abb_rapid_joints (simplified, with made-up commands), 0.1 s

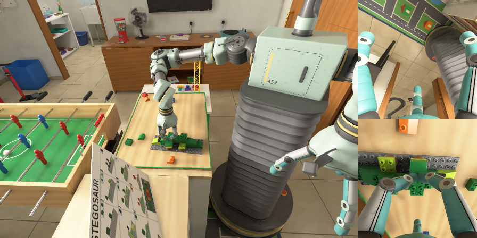R joints 53 73 -66 119 -136 103 -74, 358 -386 81, 0 0 -100, -6 -100 0, 70, tips 0 -8 147, 7 4 146, -98 57 126. L joints 111 26 -98 81 -110 117 -74, 529 137 340, 0 0 -100, 0 -100 0, 142, tips 0 82 147, 71 -41 147, -71 -41 147. Torso joints 370. Base. Camera 862 31 708, -64 -45 -62, -54 84 -5
T_ROB_R: MoveAbsJ [53.0,73.1,-66.0,119.3,-136.2,103.0,-74.2], v10, fine, tool0;
T_ROB_R: g_MoveTo 70.0;
T_ROB_R: Set_thumb [0.0,-7.6,146.6];
T_ROB_R: Set_index [7.2,4.5,146.2];
T_ROB_R: Set_middle [-97.7,56.6,126.4];
T_ROB_L: MoveAbsJ [111.5,25.6,-97.7,80.8,-110.1,116.9,-74.3], v10, fine, tool0;
T_ROB_L: g_MoveTo 142.1;
T_ROB_L: Set_thumb [0.0,82.0,146.6];
T_ROB_L: Set_index [71.1,-41.0,146.5];
T_ROB_L: Set_middle [-71.1,-41.0,146.5];
Set_torso [370.5];
Set_base [0.0,0.0,0.0];

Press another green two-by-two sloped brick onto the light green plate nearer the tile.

T_ROB_R: MoveAbsJ [51.0,72.4,-66.5,117.9,-136.9,100.4,-73.5], v80, fine, tool0;
T_ROB_R: g_MoveTo 69.7;
T_ROB_R: Set_thumb [0.0,-8.3,147.1];
T_ROB_R: Set_index [6.2,3.5,146.2];
T_ROB_R: Set_middle [-97.2,56.7,126.8];
T_ROB_L: MoveAbsJ [111.4,25.3,-97.8,80.4,-110.1,116.9,-74.5], v20, fine, tool0;
Set_base [-0.1,0.1,0.0];
